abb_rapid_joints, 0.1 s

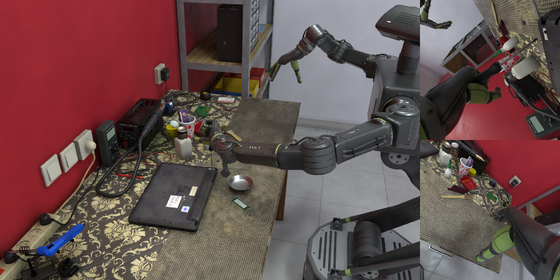R joints 79 56 -50 125 68 -101 58, 439 -225 219, 0 0 -100, 100 0 0, 96, tips 15 -12 123, 21 106 124, 4 106 125, -13 107 122, -28 104 102. L joints 86 47 -103 67 21 31 -22, 711 214 167, 97 -22 -7, 22 97 4, 0, tips 34 -44 120, 20 -42 65, 5 -40 65, -10 -37 60, -23 -37 55. Torso joints 290. Camera 285 1382 880, 26 -82 -52, -96 -29 -2
T_ROB_R: MoveAbsJ [78.9,56.3,-50.5,125.2,68.0,-101.3,57.7], vmax, fine, tool0;
T_ROB_R: g_MoveTo 96.0;
T_ROB_R: Set_thumb [15.0,-12.0,123.1];
T_ROB_R: Set_index [21.1,105.7,124.2];
T_ROB_R: Set_middle [4.0,106.3,125.3];
T_ROB_R: Set_ring [-12.5,106.7,121.6];
T_ROB_R: Set_little [-28.1,104.4,102.2];
T_ROB_L: MoveAbsJ [86.2,46.6,-102.9,66.9,21.3,31.1,-21.9], vmax, fine, tool0;
T_ROB_L: g_MoveTo 0.0;
T_ROB_L: Set_thumb [34.4,-43.8,119.7];
T_ROB_L: Set_index [20.0,-41.9,64.6];
T_ROB_L: Set_middle [5.5,-40.1,64.6];
T_ROB_L: Set_ring [-9.7,-37.3,60.3];
T_ROB_L: Set_little [-23.2,-37.0,55.1];
Set_torso [290.2];

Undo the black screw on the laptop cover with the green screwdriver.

T_ROB_R: MoveAbsJ [78.9,56.4,-50.5,125.3,68.0,-101.3,57.7], vmax, fine, tool0;
T_ROB_L: MoveAbsJ [87.4,39.2,-107.4,50.3,16.5,53.9,-15.0], vmax, fine, tool0;
T_ROB_L: Set_thumb [34.4,-44.5,119.5];
T_ROB_L: Set_index [20.1,-43.7,60.4];
T_ROB_L: Set_middle [5.5,-40.4,62.5];
T_ROB_L: Set_ring [-10.7,-39.4,53.7];
T_ROB_L: Set_little [-22.8,-38.7,52.5];
